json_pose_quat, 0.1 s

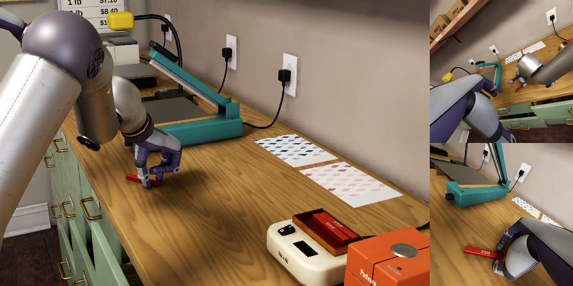R 643 -224 18, 7 16 -98, 87 -49 -2, 5, tips 17 32 137, 24 70 138, 6 37 98, -11 31 89. L 467 -35 275, -1 -1 -100, -91 41 1, 106, tips 17 12 136, 28 -115 137, 6 -116 138, -18 -116 134. Camera -282 -661 492, 89 29 -36, 30 -95 -1
{"right": {"position": [0.643, -0.224, 0.018], "rotation": [0.054, -0.861, -0.501, -0.071], "gripper": 0.005, "thumb": [0.017, 0.032, 0.137], "index": [0.024, 0.070, 0.138], "middle": [0.006, 0.037, 0.098], "ring": [-0.011, 0.031, 0.089]}, "left": {"position": [0.467, -0.035, 0.275], "rotation": [0.008, 0.542, -0.840, 0.002], "gripper": 0.106, "thumb": [0.017, 0.012, 0.136], "index": [0.028, -0.115, 0.137], "middle": [0.006, -0.116, 0.138], "ring": [-0.018, -0.116, 0.134]}}

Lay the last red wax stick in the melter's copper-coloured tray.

{"right": {"position": [0.644, -0.223, 0.016], "gripper": 0.002, "thumb": [0.017, 0.035, 0.137], "index": [0.024, 0.067, 0.138], "middle": [0.005, 0.037, 0.099]}}
